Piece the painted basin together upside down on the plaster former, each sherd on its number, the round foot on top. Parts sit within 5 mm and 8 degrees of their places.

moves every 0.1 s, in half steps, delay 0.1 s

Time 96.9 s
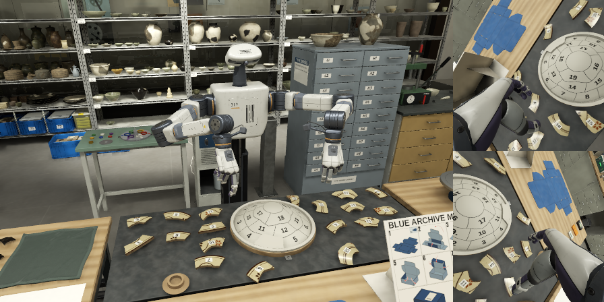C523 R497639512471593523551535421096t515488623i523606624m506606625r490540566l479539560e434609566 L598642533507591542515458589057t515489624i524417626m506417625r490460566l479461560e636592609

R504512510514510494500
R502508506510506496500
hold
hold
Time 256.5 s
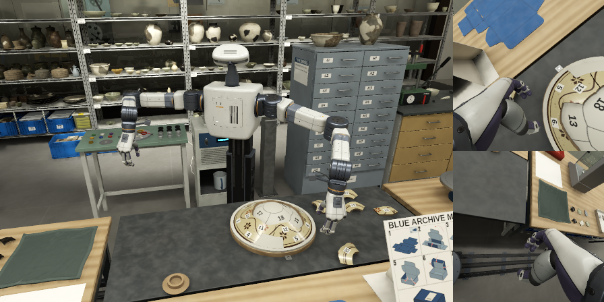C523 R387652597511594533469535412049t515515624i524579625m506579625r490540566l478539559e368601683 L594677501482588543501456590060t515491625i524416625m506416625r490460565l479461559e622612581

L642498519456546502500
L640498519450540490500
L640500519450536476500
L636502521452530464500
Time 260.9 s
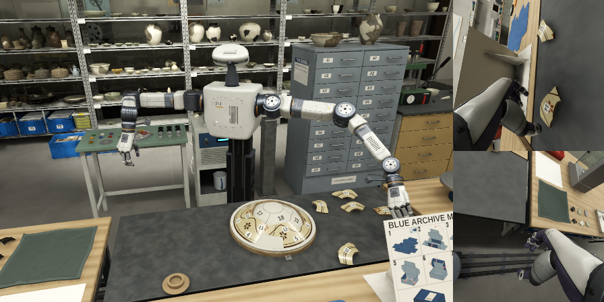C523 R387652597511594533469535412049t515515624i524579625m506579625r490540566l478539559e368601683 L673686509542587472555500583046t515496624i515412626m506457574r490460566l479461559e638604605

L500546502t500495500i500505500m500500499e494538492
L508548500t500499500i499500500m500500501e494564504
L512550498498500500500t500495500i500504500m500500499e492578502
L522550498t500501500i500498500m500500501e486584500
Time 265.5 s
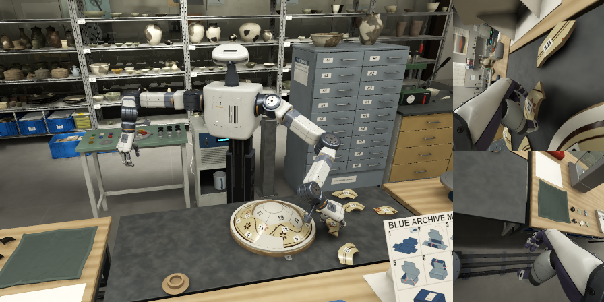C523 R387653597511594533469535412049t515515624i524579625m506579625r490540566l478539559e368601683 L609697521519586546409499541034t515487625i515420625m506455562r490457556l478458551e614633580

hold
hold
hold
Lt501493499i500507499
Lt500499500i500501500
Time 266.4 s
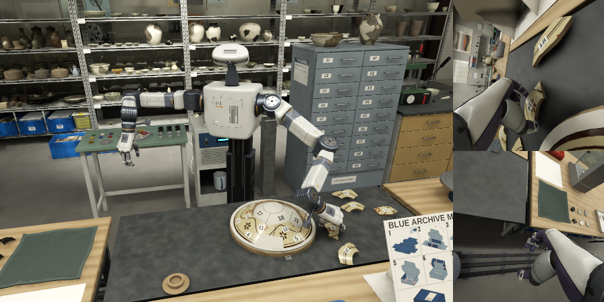C523 R387652597511594533469535412049t515515624i524579625m506579625r490540566l478539559e368601683 L609701521520587546408501540038t515489625i515417625m506455562r490457556l478458551e612635580

Lt500501500i500499500m500501505r500501502l500501501
Lm500502507r500502506l501502505
L500498500m500502507r500502504l500502504
L500494500m500500506r500502506l500500504e504490498
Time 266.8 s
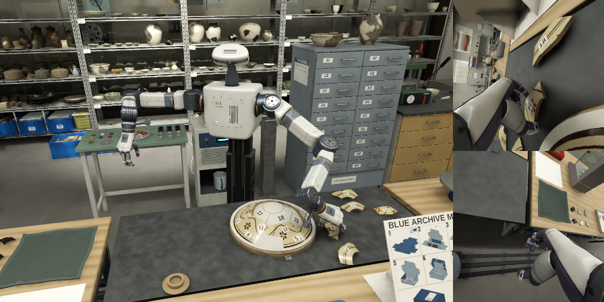C523 R387652597511594533469535412049t515515624i524579625m506579625r490540566l478539559e368601683 L609701521520587546408501540040t515492625i515415625m506457568r490459560l478460554e612635580

L500488500m500499504r500501505l500501504
L500482500m500499503l501501504
L500476500502502502500r500500502
L500464500504504504500r500500501
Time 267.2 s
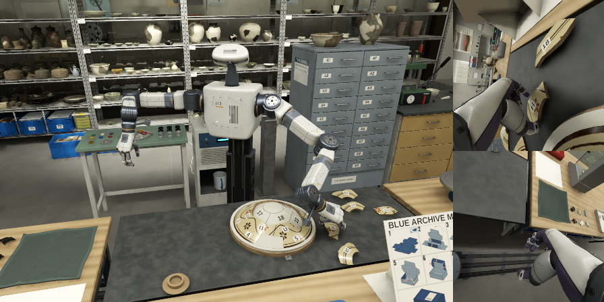C523 R387652597511594533469535412049t515515624i524579625m506579625r490540566l478539559e368601683 L609698521520587546408501540040t515492625i515415625m506456574r490460565l479461559e613633580

L502458500508512514500
L502466498518528532500
L504478498528544546500
L502486496530560554500
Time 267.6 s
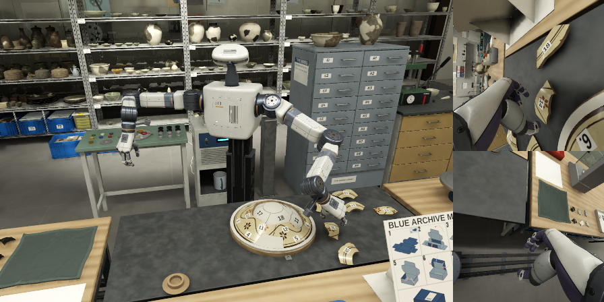C523 R387652597511594533469535411049t515515624i524579625m506579625r490540566l478539559e368601683 L609691521514585551416483551041t515492625i515415625m506456574r490460566l479461559e617629582

L502486496526570556500
L500488498520576556500
L500486500516580554500
L500486500512582552500
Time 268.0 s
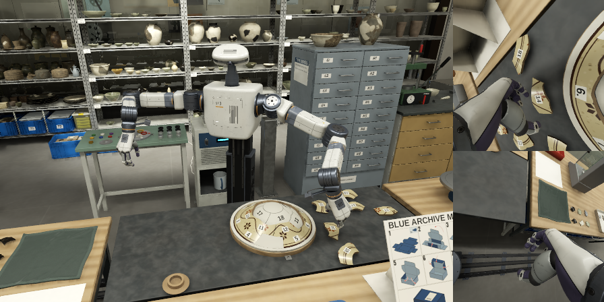C523 R387652597511594533469535412049t515515624i524579625m506579625r490540566l478539559e368601683 L609688521511579561463447576041t515492625i515415625m506456574r490460566l479461559e623623586

L500488500508584550500
L498490500504584550500
L500488500500584548500
L500486502496586546500
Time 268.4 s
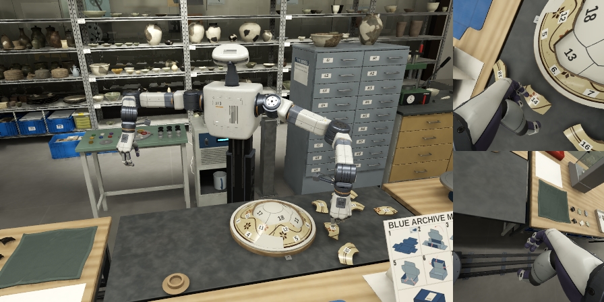C523 R387652597511594533469535412049t515515624i524579625m506579625r490540566l478539559e368601683 L609685521518581557530441575041t515492625i515415625m506456574r490460566l479461559e627621589

L500486504492588546500
L500484504486586546500e498502496
L502484506480584544500e502496500
L504482506472582542500
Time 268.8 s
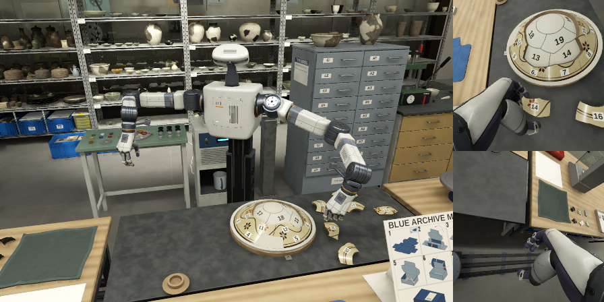C523 R387653597511594533469535412049t515515624i524579625m506579625r490540566l478539559e368601683 L609682520519590538583464542041t515492625i515415625m506456574r490460566l479461559e626621589

L504484506466574538500
L504488506460560534500
L504496506460546528500
L504506506468532520500
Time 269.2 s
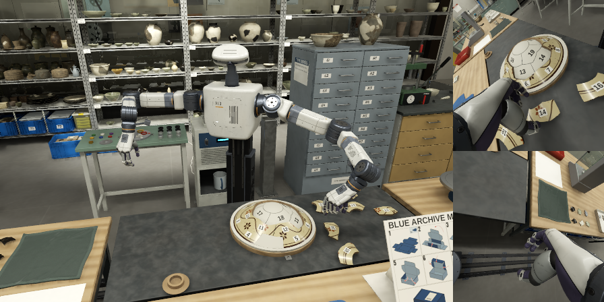C523 R387652597511594533469535412049t515515624i524579625m506579625r490540566l478539559e368601683 L609680520506600507600494502041t515492625i515415625m506456574r490460566l479461559e629620592

L502512504480518512500
L500510500490508506500
hold
hold
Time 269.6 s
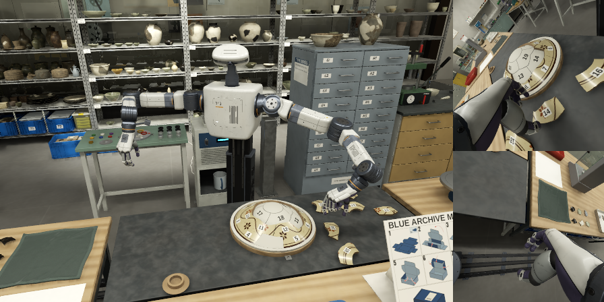C523 R387652597511594533469535412049t515515624i524579625m506579625r490540566l478539559e368601683 L609681520498600494599501490041t515492625i515415625m506456574r490460566l479461559e631619596

hold
Li500499500
Lt500504500i502495501m500500508
Lt500511501i504488501m499493528
Lt500517499i505486500m499467545
Lt500516498i506488499m501443539
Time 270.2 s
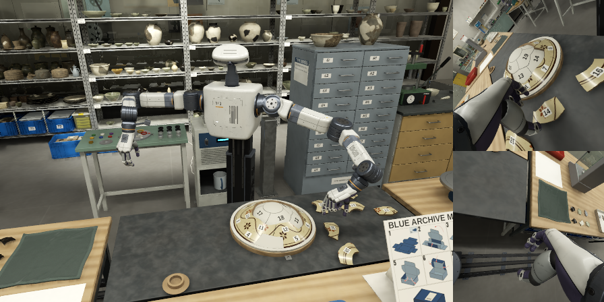C523 R387652597511594533469535412049t515515624i524579625m506579625r490540566l478539559e368601683 L609681520498600494599501490049t515497625i517409626m505456586r490460566l479461559e631619596

Li502491498m501454521
Li503495499m501472503
Lm500487500
hold
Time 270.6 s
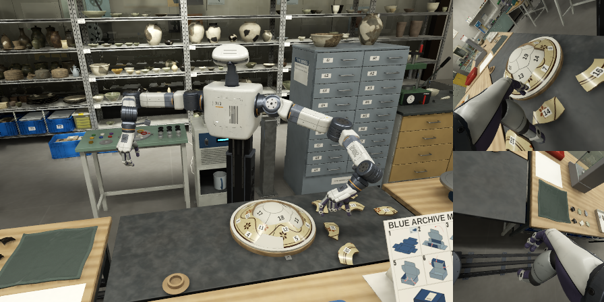C523 R387652597511594533469535412049t515515624i524579625m506579625r490540566l478539559e368601683 L609681520499600494600501490096t515512623i522395624m506402626r490460566l479461559e631619596

Lm500496500
hold
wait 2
L500506502t500487501i500511501m500508500
L500512502500502500500t500484501i500515501m500512500
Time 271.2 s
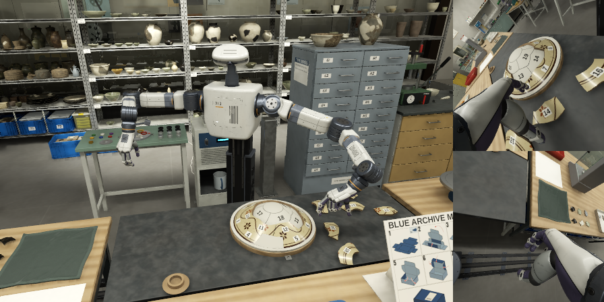C523 R387652597511594533469535412049t515515624i524579625m506579625r490540566l478539559e368601683 L609681520499600494600501490096t515512623i524394624m506394625r490460566l479461559e631619596

L502518504t500486501i500513500m500512500
L502520504i500510500m500512500
L502524506t500494500i500505500m500510500
L502528506502502502500i500504500m500505500
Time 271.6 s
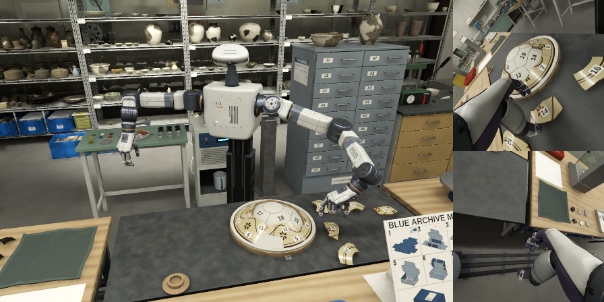C523 R387652597511594533469535412049t515515624i524579625m506579625r490540566l478539559e368601683 L609685521498600494599501489071t515496625i523411625m506408625r490460566l479461559e631620596

L502534506t500498500i500501500m500501500
L500538504500502500500t500494500i500504500m500503500r500500499l500500499
L500538502500502500500t500498500i500501500m500501500r500499500l500499500
L500536500500502500500t500494500i500503500m500504500r500500499l500500499
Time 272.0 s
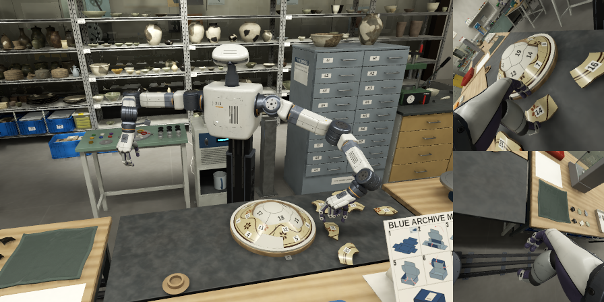C523 R387652597511594533469535412049t515515624i524579625m506579625r490540566l478539559e368601683 L610691522498600495599502488061t515491624i523416625m506414625r490460566l479461559e630623595

L500532498t500502500i500499500m501500500r500500501l500500501
L498528500m500499500
L500524500m500499500
L500520500i500499500
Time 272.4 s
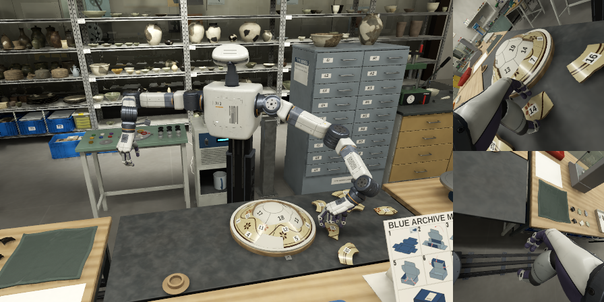C523 R387652597511594533469535412049t515515624i524579625m506579625r490540566l478539559e368601683 L609698522497600495599502487058t515490625i523416625m507416625r490460566l478461559e628627594

L500512498
hold
hold
hold
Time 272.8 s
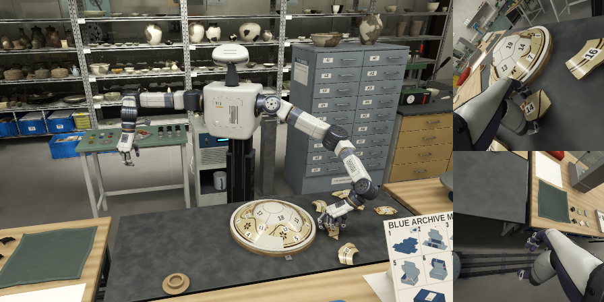C523 R387652597511594533469535412049t515515624i524579625m506579625r490540566l478539559e368601683 L609701522498600495599502487060t515491624i523416625m506415625r490460566l478461560e627629593

Lt500495500i500505500m500505500
hold
Lt500495500i500505500m500505500
Lt500501500i501500500m500505500
Lm500505500
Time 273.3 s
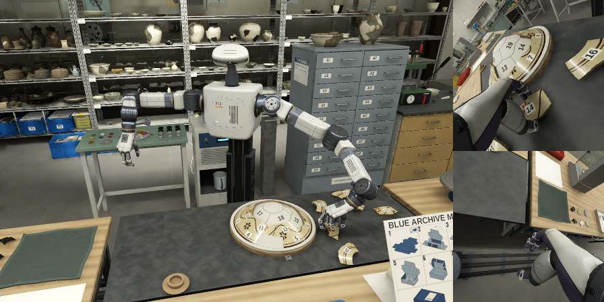C523 R387652597511594533469535412049t515515624i524579625m506579625r490540566l478539559e368601683 L609701522498600495599502487052t515487625i524419625m506421625r490460566l478461560e627629593

Lm500505500
Li499500500m500505500
Lm500505500
Lt500495500i499502500m500501500
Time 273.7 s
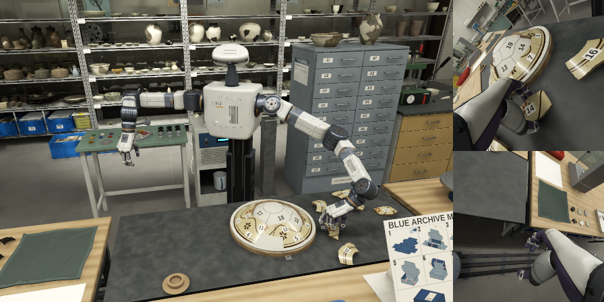C523 R387652597511594533469535412049t515515624i524579625m506579625r490540566l478539559e368601683 L609701522498600495599502487052t515489625i524419625m506426626r490460566l478461560e627629593

Lt501490500i500504500m500502499r500500498l501500498
Lt501486498i500506499m500504498r500500497
Lt500489499r500500497l501499497
L500486500t500488498i500507499m500508498r500500497
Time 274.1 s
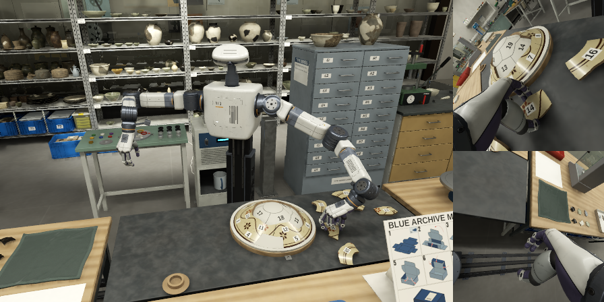C523 R387652597511594533469535412049t515515624i524579625m506579625r490540566l478539559e368601683 L610701522498600495599502487048t515486624i524420625m506426625r490460564l479461558e627629593

L500460500t500488499r500500497l501500498
L502432512500496504500i499507500r500500497l500500498
L500416536500488508500r500500497l500500498
L498422560502482512500
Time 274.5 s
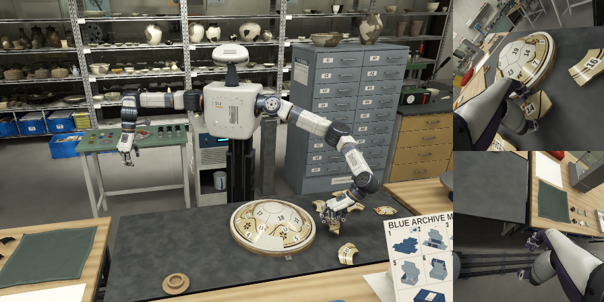C523 R387653596511594533469535412049t515515624i524579625m506579625r490540566l478539559e368601683 L610692523496600495599503489048t515487624i524421625m507427625r490460561l479460555e630625595

L490442576502478518500m500506498r500499497l500499498
L484464582500476520500e522342536
L484476574500474516500e510380538
L484484554500478514500r499499499l500499498e510440546
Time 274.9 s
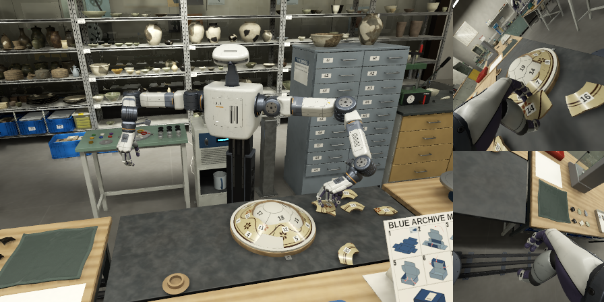C523 R387652597511594533469534411049t515515624i524579625m506579625r490540566l478539559e368601683 L607681539486599494599514504048t515487624i524421626m507427625r490459558l479459553e638597605

L480490540500484512500e514488548
L478494532498486510500e514504546
L476494530498486510500t501487499r500499499e514506552
L476494532500486510500e512508550
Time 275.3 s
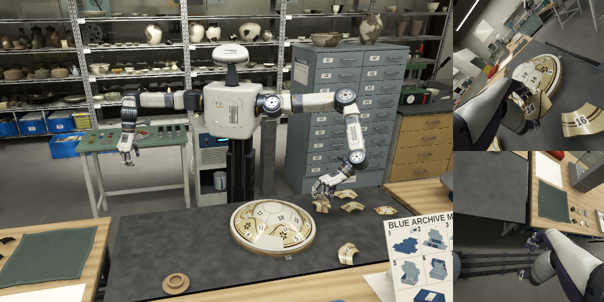C523 R387652597511594533469535412049t515515624i524579625m506579625r490540566l478539559e368601683 L602679547479597491596522516048t515487624i524421626m507427625r490458557l478458551e641590615

L472492532500486510500e510506548
L458490532498482514500e510512556
L426486530494472520500e510524568
L402484520492466522500e508540566
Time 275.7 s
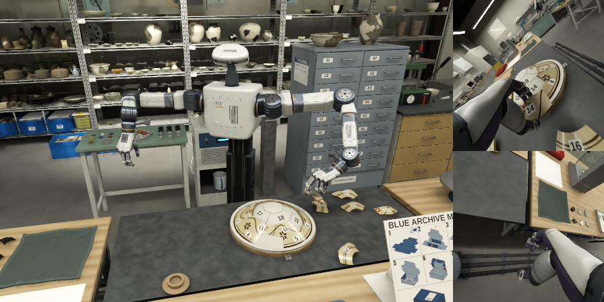C523 R387652597511594533469535412049t515515624i524579625m506579625r490540566l478539559e368601683 L595677553472595487591530528048t515487625i524421626m507427625r490458556l478458551e643591626

L404484488492470520500e506548534
Re500496500 L420492460494476516500e502552496
L444510456496484510500e498546478
L464522470496492506500e498538478
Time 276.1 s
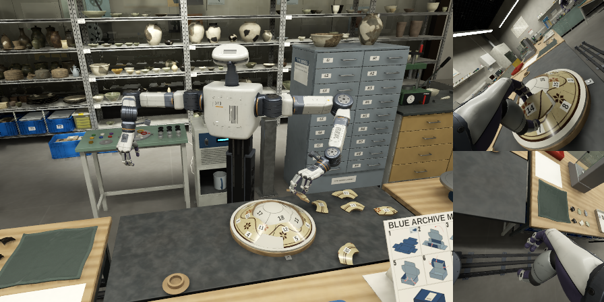C523 R387652597511594533469534411049t515515624i524579625m506579625r490540566l478539559e368601683 L576675550464590476579543543048t515487625i524421626m507427625r490458556l478458551e644600633

L484516486e498522486
Le500506496
hold
hold
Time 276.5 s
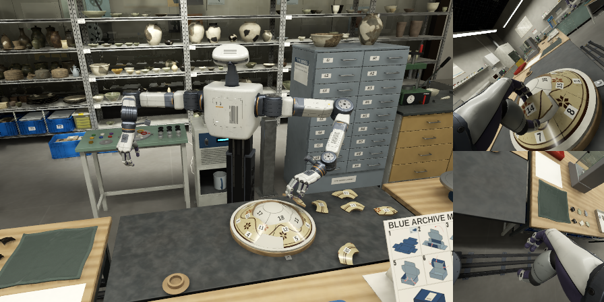C523 R387652597511594533469534411049t515515624i524579625m506579625r490540566l478539559e368601683 L573677547463589474577545544048t515487625i524421626m507427625r490458556l478458551e644605630

L494510494502500502500
L488522490502500504500
L486528488502498504500
L486526490
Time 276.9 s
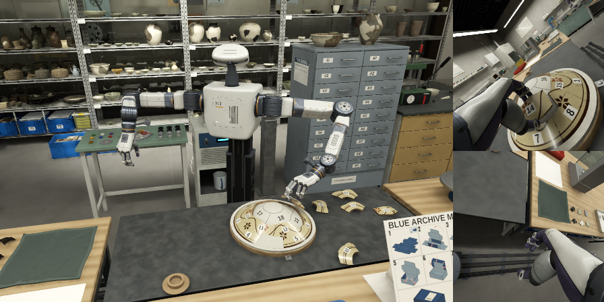C523 R387652597511594533469535412049t515515624i524579625m506579625r490540566l478539559e368601683 L571680546461589475577546545048t515487625i524421626m507427625r490458556l478458551e644608628

L488520494
L490514496
L492508500500496500500
L494504504500492500500
